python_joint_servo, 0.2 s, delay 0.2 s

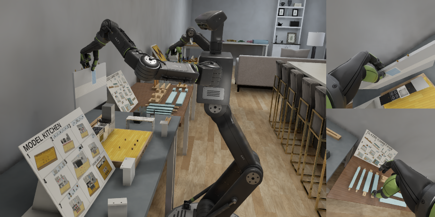R joints 115 107 -73 117 89 -94 18, 300 -498 318, 1 -1 -100, 98 -17 1, 67, tips 15 5 125, 24 88 126, 6 88 125, -10 40 66, -22 39 59. L joints 97 37 -63 75 66 -91 32, 614 240 350, 0 0 -100, -100 0 0, 3, tips 15 -37 125, 24 -55 126, 7 -56 125, -10 -43 56, -22 -42 51. Torso joints 459. Base. Camera 32 1686 598, 14 -95 -28, -99 -16 4
right.servo_j([2.002, 1.871, -1.272, 2.046, 1.561, -1.640, 0.316])
right.gripper.move(0.067)
right.move_thumb(0.015, 0.005, 0.125)
right.move_index(0.024, 0.088, 0.126)
right.move_middle(0.006, 0.088, 0.125)
right.move_ring(-0.010, 0.040, 0.066)
right.move_little(-0.022, 0.039, 0.059)
left.servo_j([1.700, 0.647, -1.101, 1.309, 1.145, -1.590, 0.561])
left.gripper.move(0.003)
left.move_thumb(0.015, -0.037, 0.125)
left.move_index(0.024, -0.055, 0.126)
left.move_middle(0.007, -0.056, 0.125)
left.move_ring(-0.010, -0.043, 0.056)
left.move_little(-0.022, -0.042, 0.051)
torso.move(0.459)
base.move(0.000, 0.000, 0.000)

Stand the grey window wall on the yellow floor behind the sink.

right.servo_j([2.001, 1.870, -1.272, 2.044, 1.560, -1.639, 0.315])
right.gripper.move(0.068)
right.move_ring(-0.010, 0.040, 0.065)
right.move_little(-0.021, 0.039, 0.059)
left.servo_j([1.724, 0.750, -1.054, 1.293, 1.186, -1.628, 0.439])
left.gripper.move(0.000)
left.move_thumb(0.017, -0.054, 0.118)
left.move_index(0.022, -0.045, 0.123)
left.move_middle(0.006, -0.049, 0.122)
left.move_little(-0.021, -0.041, 0.052)
